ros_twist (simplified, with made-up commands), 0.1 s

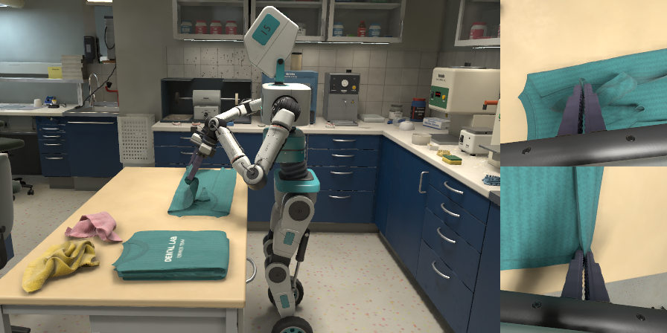R 523 -289 845, 44 0 -90, 90 0 44, 5. L 456 201 920, 46 0 -89, 0 -100 0, 5. Base. Camera 203 1936 1442, 0 -97 -26, -100 0 2

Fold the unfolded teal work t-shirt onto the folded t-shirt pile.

right_twist: {linear: {x: -0.017, y: 0.000, z: -0.024}, angular: {x: 0.00, y: -0.14, z: 0.00}}
right_gripper: {position: 0.006}
left_twist: {linear: {x: -0.062, y: -0.001, z: -0.083}, angular: {x: -0.01, y: 0.06, z: 0.00}}
left_gripper: {position: 0.006}
cmd_vel: {linear: {x: 0.000, y: 0.000}, angular: {z: 0.00}}
